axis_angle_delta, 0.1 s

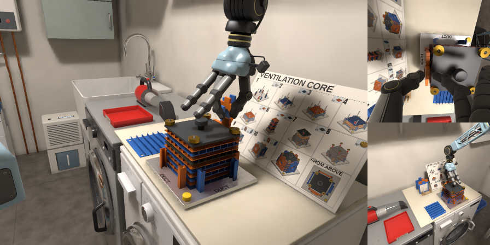R 669 -195 191, -7 3 -100, -94 33 7, 17, tips 0 -21 176, 30 122 159, 0 19 178, -30 125 157. Base. Camera 92 -519 402, 71 60 -36, 65 -76 3

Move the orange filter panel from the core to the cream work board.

position: 0.2 0.1 -1.7; gripper: 1.7; thumb: 0.0 0.0 0.0; index: 0.0 0.3 -0.2; middle: 0.0 0.0 0.0; ring: 0.0 -0.1 0.1
base: 0.0 0.0 0.0
